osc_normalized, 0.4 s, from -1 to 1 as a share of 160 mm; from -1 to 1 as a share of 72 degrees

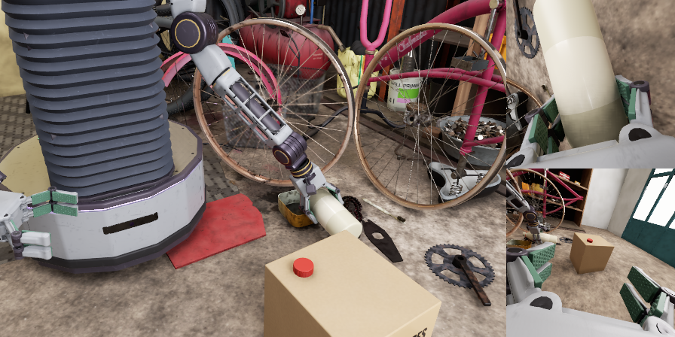R 483 -143 354, 46 87 -17, 88 -47 -1, 112. L 390 543 108, 22 44 -87, -8 -88 -47, 82. Camera 1175 -122 803, -77 41 -49, 47 88 0

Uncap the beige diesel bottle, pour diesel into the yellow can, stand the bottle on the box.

[0.000, 0.000, 0.000, 0.000, 0.000, 0.000, -1.00, -0.003, -0.004, 0.017, -0.001, -0.016, 0.000, -0.21]
